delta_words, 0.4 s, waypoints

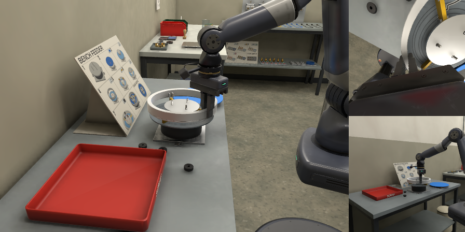R 107 368 814, 1 100 -1, -68 1 73, 11. Camera 479, 1 42 91, 100 -1 0

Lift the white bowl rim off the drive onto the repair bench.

R left 2 up 39 near 66 cw 7 close 11
